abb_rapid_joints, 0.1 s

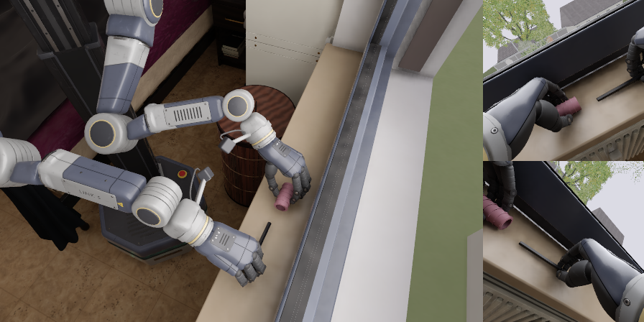R joints -25 70 -65 30 44 -30 13, 627 268 903, 25 18 -95, 65 70 31, 4, tips 15 37 125, 20 56 126, 4 56 126, -13 50 122, -27 52 109. L joints -32 49 91 106 -11 -63 -33, 510 406 905, 35 -4 -93, -73 -64 -25, 27, tips 15 -25 124, 21 -67 126, 4 -68 125, -12 -68 121, -28 -64 109. Torso joints 579. Camera 777 202 1517, -53 19 -82, 36 93 -1
T_ROB_R: MoveAbsJ [-25.5,69.7,-64.8,29.7,44.4,-30.1,13.1], vmax, fine, tool0;
T_ROB_R: g_MoveTo 4.3;
T_ROB_R: Set_thumb [14.8,36.9,124.6];
T_ROB_R: Set_index [20.5,56.4,125.6];
T_ROB_R: Set_middle [3.7,56.0,125.7];
T_ROB_R: Set_ring [-12.5,50.1,122.0];
T_ROB_R: Set_little [-27.1,52.2,109.5];
T_ROB_L: MoveAbsJ [-32.4,49.4,91.2,106.5,-10.6,-62.8,-33.0], vmax, fine, tool0;
T_ROB_L: g_MoveTo 27.3;
T_ROB_L: Set_thumb [15.0,-25.4,124.4];
T_ROB_L: Set_index [21.2,-67.4,125.7];
T_ROB_L: Set_middle [3.9,-68.0,125.3];
T_ROB_L: Set_ring [-12.4,-67.6,121.3];
T_ROB_L: Set_little [-27.9,-63.6,109.3];
Set_torso [579.5];

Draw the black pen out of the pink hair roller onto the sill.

T_ROB_R: MoveAbsJ [-25.6,69.7,-64.8,29.5,44.5,-30.1,13.0], vmax, fine, tool0;
T_ROB_R: g_MoveTo 0.0;
T_ROB_R: Set_thumb [15.2,42.5,123.1];
T_ROB_R: Set_index [21.1,52.9,124.0];
T_ROB_R: Set_middle [4.0,53.6,124.3];
T_ROB_R: Set_ring [-12.5,50.7,122.0];
T_ROB_R: Set_little [-27.0,52.9,109.5];
T_ROB_L: MoveAbsJ [-32.3,49.4,91.2,106.4,-10.7,-62.9,-33.0], vmax, fine, tool0;
T_ROB_L: g_MoveTo 11.9;
T_ROB_L: Set_thumb [15.2,-32.0,123.1];
T_ROB_L: Set_index [21.0,-63.2,124.8];
T_ROB_L: Set_middle [4.0,-65.9,125.2];
T_ROB_L: Set_ring [-12.4,-66.4,120.8];
